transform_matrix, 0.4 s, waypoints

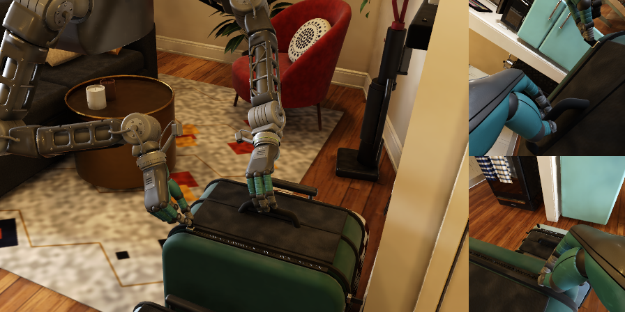R 446 -336 753, 55 27 -79, 19 -96 -20, 0, tips 16 40 125, 16 53 125, 7 45 63, -10 43 56. L 580 -216 756, 38 -29 -88, -5 94 -33, 10, tips 15 -36 124, 20 -60 126, 4 -61 125, -13 -56 122. Base. Camera 874 -1067 1418, -35 79 -51, 91 42 3
right matrix: 0.812 0.188 0.553 0.446 0.036 -0.961 0.274 -0.336 0.583 -0.203 -0.787 0.753; gripper: 0.000; thumb: 0.016 0.040 0.125; index: 0.016 0.053 0.125; middle: 0.007 0.045 0.063; ring: -0.010 0.043 0.056
left matrix: -0.925 -0.046 0.377 0.580 -0.166 0.942 -0.293 -0.216 -0.342 -0.333 -0.879 0.756; gripper: 0.010; thumb: 0.015 -0.036 0.124; index: 0.020 -0.060 0.126; middle: 0.004 -0.061 0.125; ring: -0.013 -0.056 0.122
base: 0.000 0.000 0.000

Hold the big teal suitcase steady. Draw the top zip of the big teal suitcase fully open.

right matrix: 0.814 0.187 0.550 0.444 0.035 -0.961 0.274 -0.338 0.580 -0.204 -0.789 0.752; gripper: 0.002; thumb: 0.016 0.034 0.125; index: 0.016 0.059 0.125; middle: 0.007 0.045 0.064; ring: -0.010 0.042 0.056
left matrix: -0.925 -0.051 0.376 0.580 -0.170 0.942 -0.290 -0.216 -0.340 -0.332 -0.880 0.755; gripper: 0.021; thumb: 0.015 -0.029 0.124; index: 0.020 -0.067 0.126; middle: 0.004 -0.067 0.125; ring: -0.013 -0.064 0.122
